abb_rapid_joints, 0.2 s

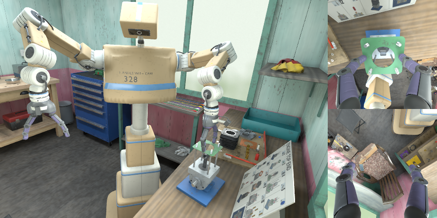R joints -40 140 18 106 -48 26 52, 372 -416 1127, 0 0 -100, 0 100 0, 126, tips 0 -74 146, 0 74 147. L joints 110 19 -127 84 -63 17 -80, 466 250 1080, 7 6 -100, 59 -81 -1, 78, tips 0 48 146, 0 -47 147. Torso joints 664. Base. Camera 1118 -142 1519, -90 24 -36, 24 97 6
T_ROB_R: MoveAbsJ [-39.9,139.7,18.2,106.3,-48.1,25.6,52.2], vmax, fine, tool0;
T_ROB_R: g_MoveTo 126.1;
T_ROB_R: Set_thumb [0.0,-74.4,146.1];
T_ROB_R: Set_index [0.0,73.7,146.7];
T_ROB_L: MoveAbsJ [110.3,19.2,-127.1,84.3,-63.0,16.6,-80.2], vmax, fine, tool0;
T_ROB_L: g_MoveTo 77.5;
T_ROB_L: Set_thumb [0.0,47.6,146.1];
T_ROB_L: Set_index [0.0,-46.6,146.8];
Set_torso [663.9];
Set_base [0.0,0.0,0.0];

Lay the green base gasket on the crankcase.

T_ROB_R: Set_index [0.0,73.6,146.8];
T_ROB_L: MoveAbsJ [106.5,18.9,-127.8,83.2,-60.8,13.9,-80.3], vmax, fine, tool0;
T_ROB_L: g_MoveTo 63.1;
T_ROB_L: Set_thumb [0.0,31.4,144.8];
T_ROB_L: Set_index [0.0,-23.7,144.5];
